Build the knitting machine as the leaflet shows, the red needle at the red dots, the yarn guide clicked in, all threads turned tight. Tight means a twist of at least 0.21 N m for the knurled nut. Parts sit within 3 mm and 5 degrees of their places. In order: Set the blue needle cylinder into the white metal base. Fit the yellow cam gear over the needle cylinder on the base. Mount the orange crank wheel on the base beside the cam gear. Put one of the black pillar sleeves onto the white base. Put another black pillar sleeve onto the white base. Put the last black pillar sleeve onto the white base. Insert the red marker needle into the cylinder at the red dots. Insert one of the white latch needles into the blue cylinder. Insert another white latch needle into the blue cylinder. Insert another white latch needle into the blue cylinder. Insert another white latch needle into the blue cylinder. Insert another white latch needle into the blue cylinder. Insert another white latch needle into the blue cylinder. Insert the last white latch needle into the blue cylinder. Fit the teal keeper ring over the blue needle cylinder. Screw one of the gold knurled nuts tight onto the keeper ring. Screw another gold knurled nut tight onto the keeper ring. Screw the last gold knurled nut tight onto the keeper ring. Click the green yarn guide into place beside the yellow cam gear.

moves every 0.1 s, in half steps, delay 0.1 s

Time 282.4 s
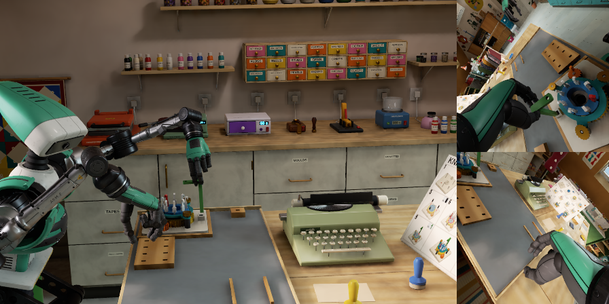C513 R447621567500600500588500548030t515524624i524569625m506569625r490540566l478539560e362622540 L472629711517599502494499600012t515467624i524440626m505440625r490457556l478458551e400612776

hold
L500500500
L500502502498500502500
L500504502494500504500
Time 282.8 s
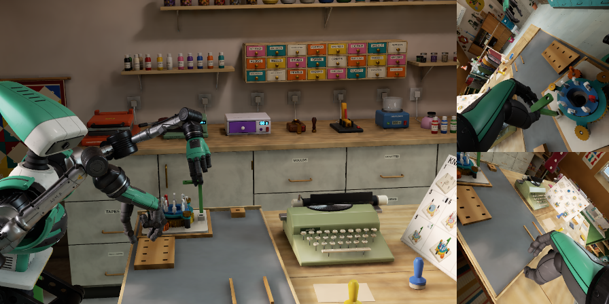C513 R447621567500600500588500548030t515524624i524569625m506569625r490540566l478539560e362622540 L472630711516599501494500600012t515467624i524440626m505440625r490457556l478458551e400613776

L500506502
L500510502
L500512500t502473489r500499500
L500512500
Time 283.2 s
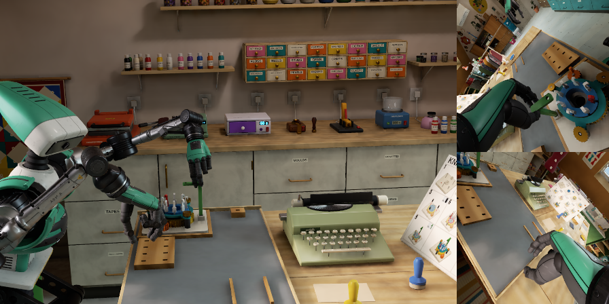C513 R447621568500600500588500548030t515524624i524569625m506569625r490540566l478539560e362622540 L472631712514599498494503600012t515467624i524440626m505440625r490457556l478458551e400614777

L500510500
L500510500
L500510500
L500510500
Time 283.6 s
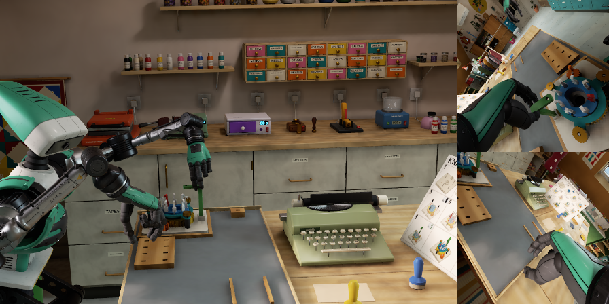C513 R447621567500600500588500548030t515524624i524569625m506569625r490540566l478539560e362622540 L472634712514599498494503600012t514467624i524440626m505439625r490457556l478458551e400615777

L498506500
hold
hold
L500500500
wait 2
L500500500
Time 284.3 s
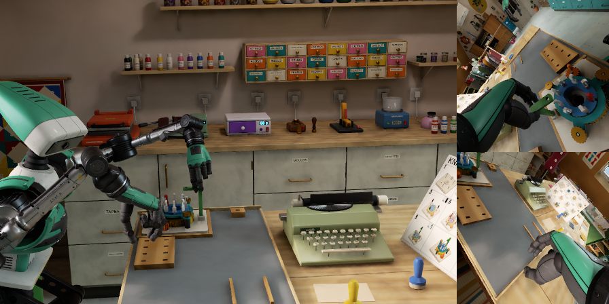C513 R447621567500600500588500548030t515524624i524569625m506569625r490540566l478539560e362622540 L472635712514599498494503600012t514467624i524440626m505439625r490457556l478458551e400616777

L500504500
L500508500
L500510500
L500514502
L500518502
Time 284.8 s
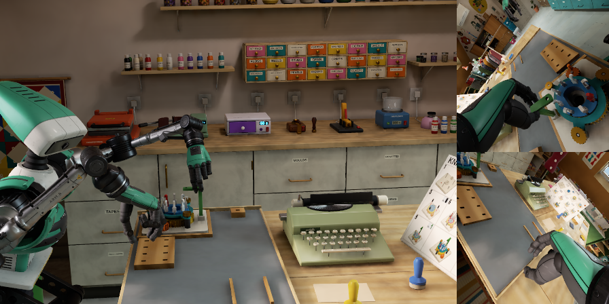C513 R447621567500600500588500548030t515524624i524569625m506569625r490540566l478539560e362622540 L472635711515599498494503600012t513467624i524440626m505439625r490457556l478458551e400616778

Lt505473489i497516493m500514493
L502500500
hold
L502502500500500500500
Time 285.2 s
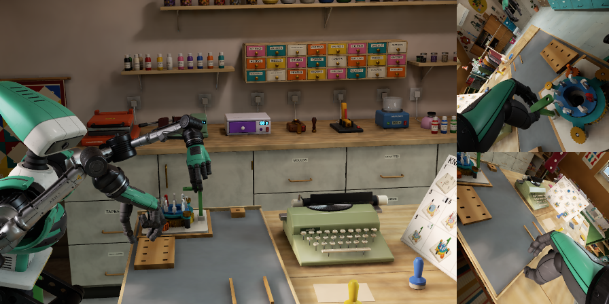C513 R447621567500600500588500548030t515524624i524569625m506569625r490540566l478539560e362622540 L472635712515599498494503600012t514467624i523441625m506440625r490457556l478458551e400616778

hold
hold
hold
hold
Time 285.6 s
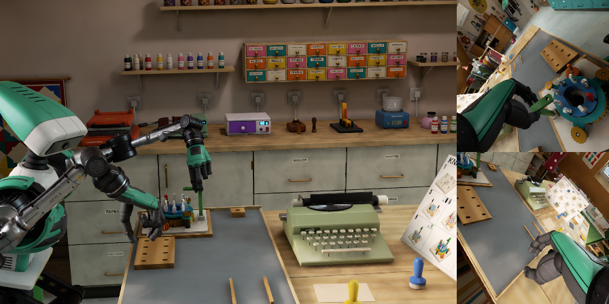C513 R447621567500600500588500548030t515524624i524569625m506569625r490540566l478539560e362622540 L472635712515599498494503600012t514467624i523441625m506440625r490457556l478458551e400616778

Lt503479493i498512496m500510496
Lt501493498i500504499m500503499
Lt500501500i500499500m500499500
Lt500501500i500499500
Lt500501500i499498500m500498500
Lt500502500i500498500m500498500
Lt501505500i500494500m500494500r500501501l500501501
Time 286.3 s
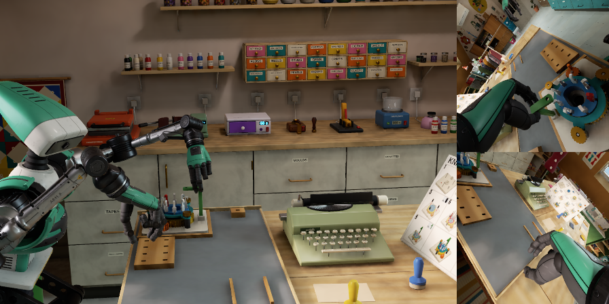C513 R447621567500600500588500548030t515524624i524569625m506569625r490540566l478539560e362622540 L472636712515599498494503600017t514470624i523438626m506438625r490457556l478458551e400616778

Lm500495500r500500503
Lt501502500m500497500r500501504l501502505
Lr500501503l500501503
Lr500503504l501501506
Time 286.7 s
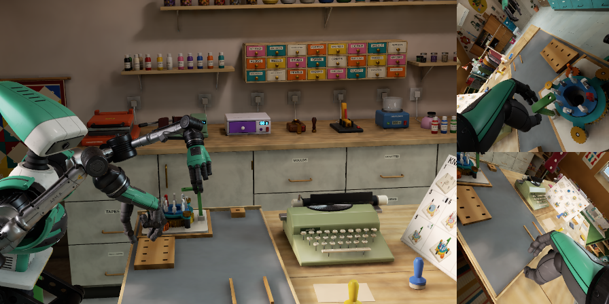C513 R447621567500600500588500548030t515524624i524569625m506569625r490540566l478539560e362622540 L472636712515599498494503600026t514474624i523433626m506432625r490457559l478459553e400616778

Lr500502504
Lr500502503l501501504
Lr500500502
Lr500500502
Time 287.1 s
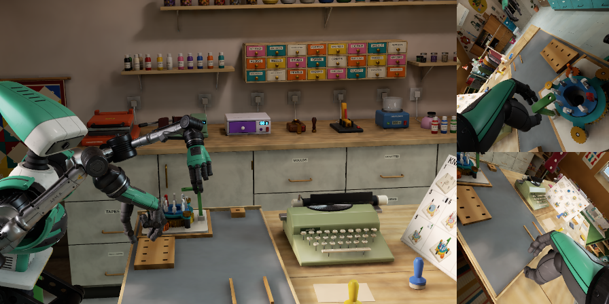C513 R447621567500600500588500548030t515524624i524569625m506569625r490540566l478539560e362622540 L472636712515599498494503600026t515474624i523433626m506432625r490461564l479461559e400616778

L500498500
L500488500
L500476500500500502500t500497500i500504500m500503500
L504476500503500516500t500495500i500506500m500505500
L506486502505500528500t500495500i500507500m500505500
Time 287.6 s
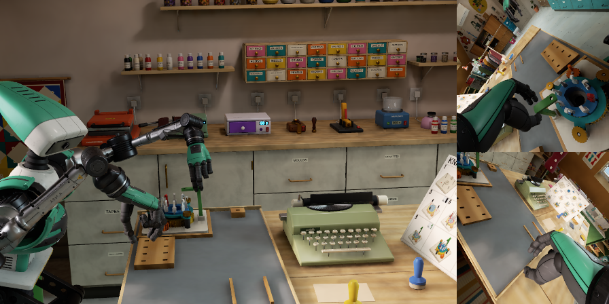C513 R447621568500600500588500548030t515524624i524569625m506569625r490540566l478539560e362622540 L472634712515599498494503600026t515474624i523433626m506433625r490460566l479461560e400615777

L504494500503500522500t500495500i500507499m500505500
L502498500t500496500i500507499m500505500
Lt500496500i500506500m500505500
Lt500495500i500504500m500505500
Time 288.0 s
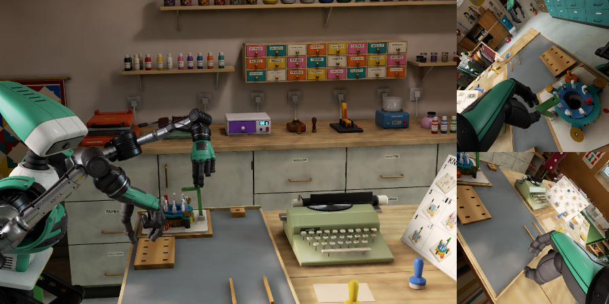C513 R447621567500600500588500548030t515524624i524569625m506569625r490540566l478539560e362622540 L472631712500600500494500600011t515467624i523443625m506440625r490460566l479461560e405613771

Lt500495500i500505500m500505500
Lt500495500m500505500
Lt500495500m500505500
Lt500496499i500503499m500502499
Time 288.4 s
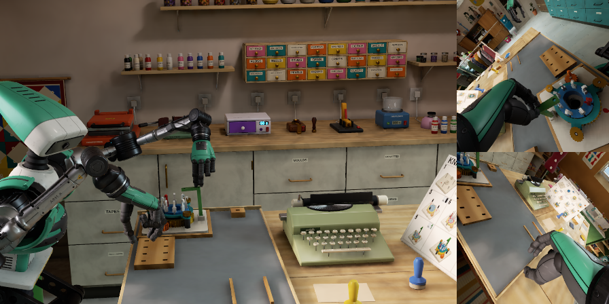C513 R447621567500600500588500548030t515524624i524569625m506569625r490540566l478539560e362622540 L472631712500600500494500600000t515461625i524448626m506446625r490460566l479461560e405613771

Lt502481492i498510496m499509495r500499499l500500498
L500500502t505466482i495517492m498516490r500500497l500500497
Lt504474487i496513494m499513493l501500497
Lt502484493i497508496m499507496r500500497l501499497
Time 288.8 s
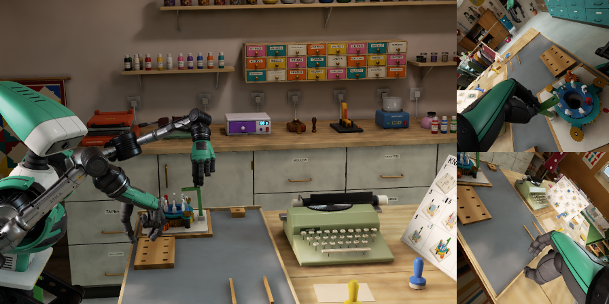C513 R447621567500600500588500548030t515524624i524569625m506569625r490540566l478539560e362622540 L472631712500600500494500600000t515456623i524451625m506450624r490460565l479461558e405613771

Lt501494497i497503499m500502499r500500497
Lt500505501i498498501m501497502r500500497l500500498
L500502500i499500500r500500497l500500498
L500506500m500498501r499499498l500499498
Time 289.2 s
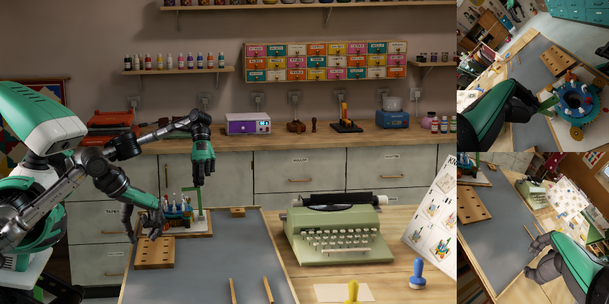C513 R447621567500600500588500548030t515524624i524569625m506569625r490540566l478539560e362622540 L472631712500600500494500600000t516452622i525450625m505452623r491460561l479460555e405613772

L500510500r499498500l500499500
L498514500i500501500m500498501
L500518502t500503500r500499501l500500501
L502522502m499497501
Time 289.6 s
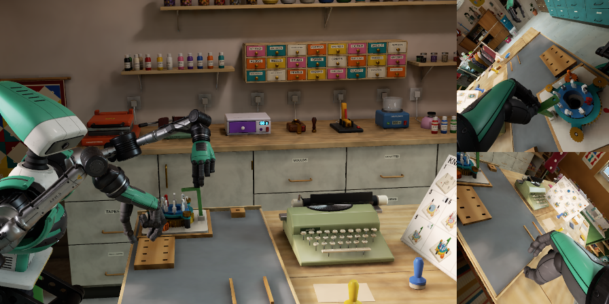C513 R447621567500600500588500548030t515524624i524569625m506569625r490540566l478539560e362622540 L472632712501600500494500600000t515454622i524450625m505451624r490459559l479459554e405614772

L502526504t500502500i501499500
L502530504t500502500i501498501l501500501
L502534506t500501500m500498501
R504500502 L502502504502500502500i502495502
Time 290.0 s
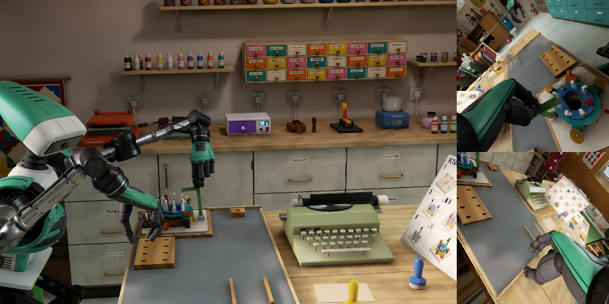C513 R446621567500600500588500548030t515524624i524569625m506569625r490540566l478539560e362622540 L472632711501600499494501600000t514457622i524453624m504449625r490459560l478459554e405614772

L500500506t501500500
Lm501502499
Lt501500500
Lt501499500i500499500
